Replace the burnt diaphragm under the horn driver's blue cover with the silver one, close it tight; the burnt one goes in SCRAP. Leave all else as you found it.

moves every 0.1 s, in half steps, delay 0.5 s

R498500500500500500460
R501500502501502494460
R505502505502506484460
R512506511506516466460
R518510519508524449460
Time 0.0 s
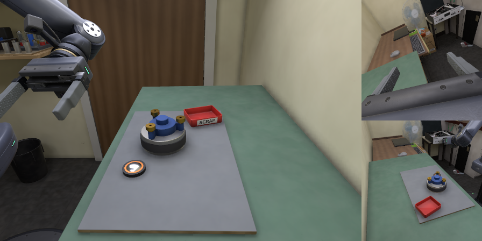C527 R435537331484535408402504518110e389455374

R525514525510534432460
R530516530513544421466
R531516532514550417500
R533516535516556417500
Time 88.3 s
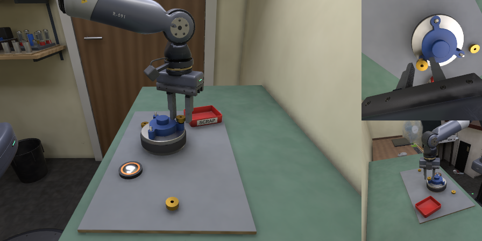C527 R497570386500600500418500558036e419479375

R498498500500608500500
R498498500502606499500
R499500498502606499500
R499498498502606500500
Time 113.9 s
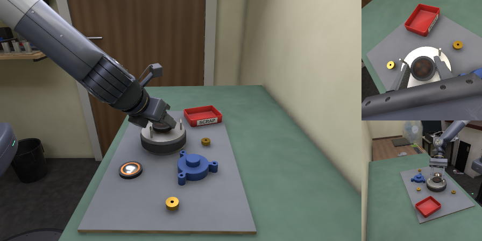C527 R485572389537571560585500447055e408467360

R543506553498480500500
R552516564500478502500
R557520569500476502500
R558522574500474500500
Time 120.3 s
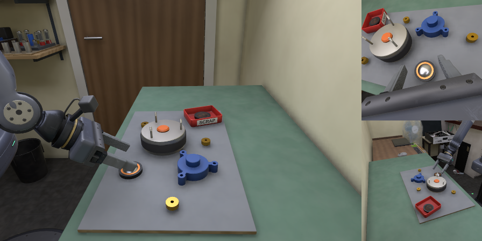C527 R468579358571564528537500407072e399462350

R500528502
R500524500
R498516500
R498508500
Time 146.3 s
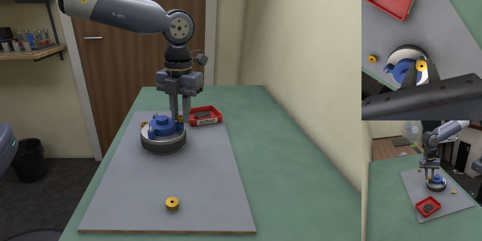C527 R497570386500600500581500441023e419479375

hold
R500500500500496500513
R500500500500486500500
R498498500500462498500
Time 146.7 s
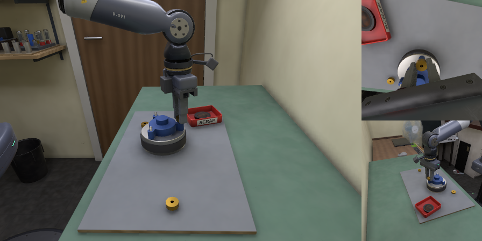C527 R497570386500600500537500407023e420479375

R498496500500438498500
R499498498500416500500
R499500498500402500500
R498498500498398500500
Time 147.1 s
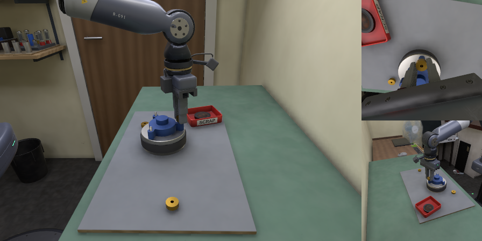C527 R497570386500600500537500407027e420479375

R498496500498396500500
R498498500500396500500
R499498498500398500500
R498498500498396500500
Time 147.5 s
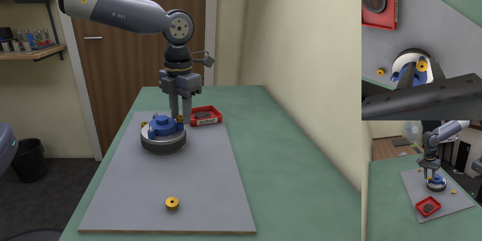C527 R497570386500600500573500432036e420479375

R498498500498396500500
R498498500500394500500
R499498498500396500500
R498498500498396500500
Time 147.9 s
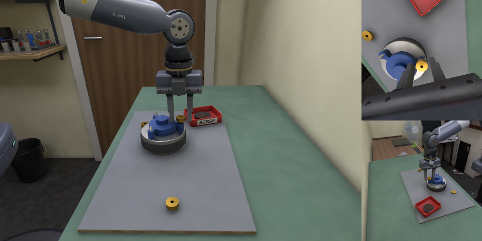C527 R497570386500600500600500503036e420479375

R498498500498398500500
R498498500500398500500
R499498498500398500500
R498498500500396500500
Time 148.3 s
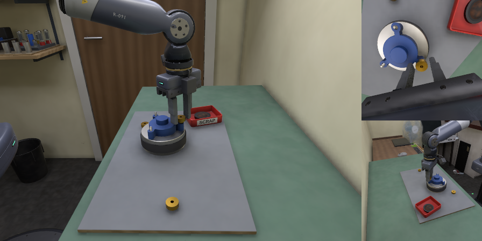C527 R497570386500600500560500580036e420479375

R498498500498394500500
R498498500498396500500
R498498500500396500500
R498498500500396500500
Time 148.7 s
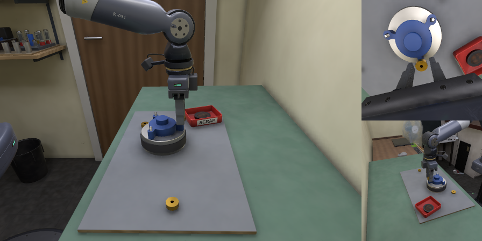C527 R497570386500600500496500600036e420479375

R499498498500394498500
R498498500499398498500
R498498500498400500500
R498498500498408500500
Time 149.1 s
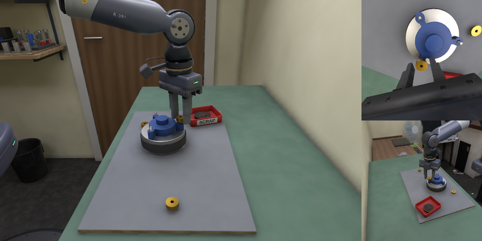C527 R497570386500600500426500568036e420479376

R499498498500422500476
R497498497500460500500
R498500500500496500500
R498498500500534500500
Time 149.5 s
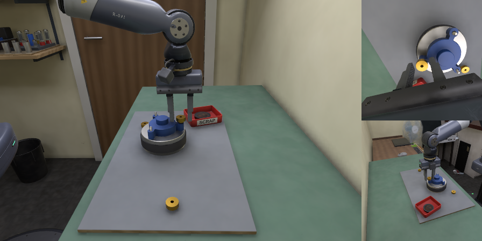C527 R497570386500600500400500495036e419479375

R498498500500564500500
R498498500500584500500
R498498500502598500500
R498498500502604500500
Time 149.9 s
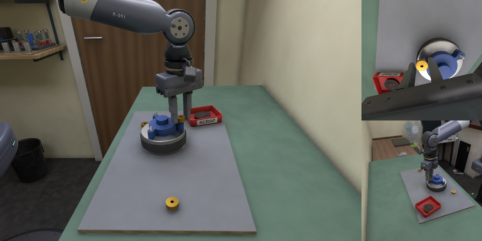C527 R497570386500600500417500444025e419479375

R498498500502606500500
R498498500502604500500
R498498500502606500500
R498498500502604500500
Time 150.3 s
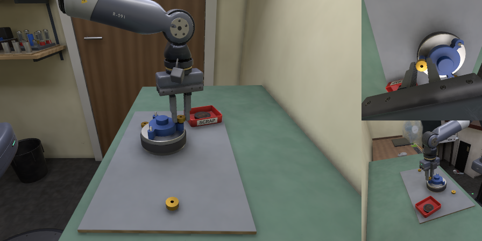C527 R497570386500600500401500484023e419479375

R498498500502606500500
R498498500502604499500
R498498500502604499500
R498498500502606500500
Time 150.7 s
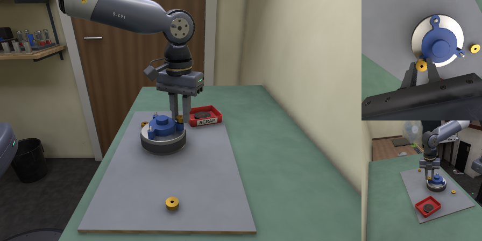C527 R497570386500600500419500559023e419479375

R498498500502606500500
R498498500502606499500
R498498500502604499500
R498498500502604499500
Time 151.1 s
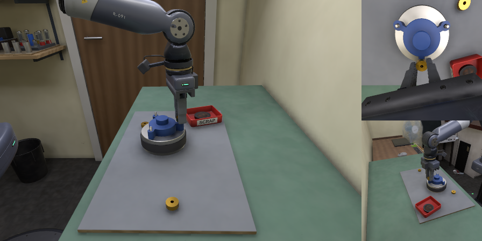C527 R497570386500600499485501599023e419479375

R498498500504604499500
R498498500504606499500
R498498500502604499500
R498500500502606500500
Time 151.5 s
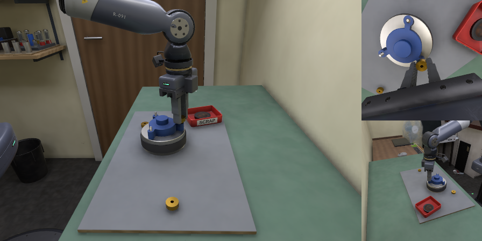C527 R497570386500600499561501579023e419479376

R498500500502604500500
R498498500500594500500
R498498500500580500500
R498498500500546500500
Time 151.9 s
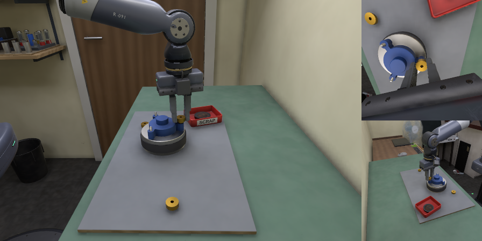C527 R497570386500600500599500512023e420479375

hold
hold
hold
R498498500500496500513
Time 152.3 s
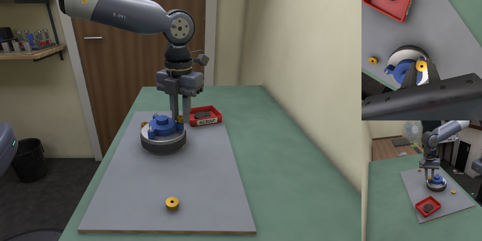C527 R497570386500600500580500440023e420479375

R498498500500488500500
R498498500500464500500
R498498500500438500500
R498498500500416500500
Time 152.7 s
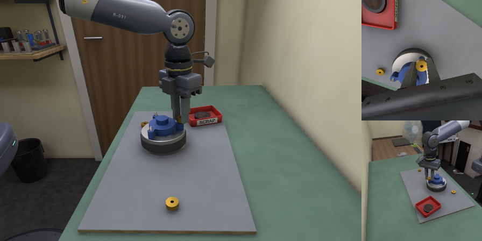C527 R497570386500600500566500425023e420479375

R498498500500402500500
R499498498498396500500
R499500498499394498500
R498500500500396500500
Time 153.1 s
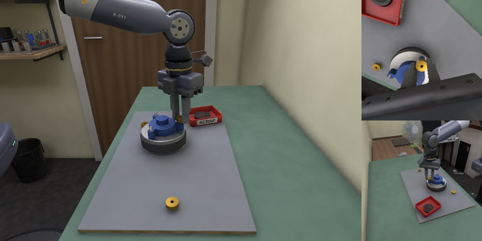C527 R497570386500600500580500440023e420479375

R498498500500396500500
R498498500498394500500
R498498500498396500500
R498498500500396500500
